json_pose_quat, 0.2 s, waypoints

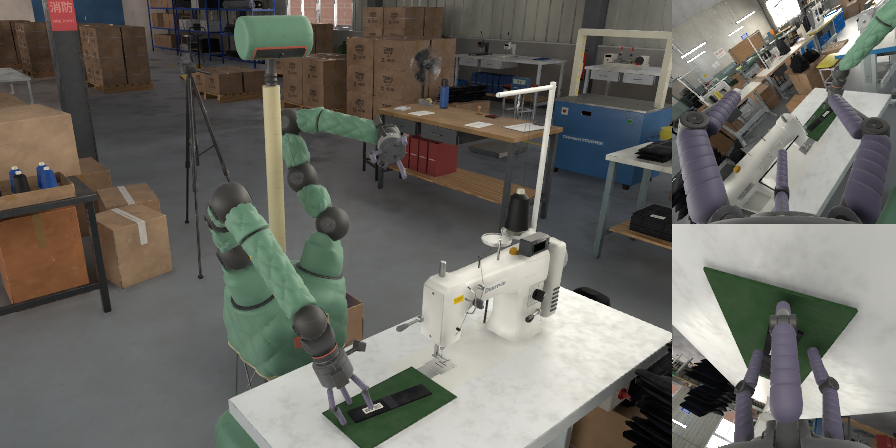R 617 -197 25, 32 27 -91, -69 -59 -42, 70. L 304 199 490, 78 -62 -7, -62 -79 -2, 102. Camera 1444 -875 913, -74 56 -37, 60 80 0
{"right": {"position": [0.617, -0.197, 0.025], "rotation": [0.195, -0.887, 0.408, -0.089], "gripper": 0.070}, "left": {"position": [0.304, 0.199, 0.490], "rotation": [0.215, 0.689, -0.247, 0.647], "gripper": 0.102}}

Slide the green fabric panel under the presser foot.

{"right": {"position": [0.615, -0.195, 0.022], "rotation": [0.195, -0.888, 0.408, -0.087]}}
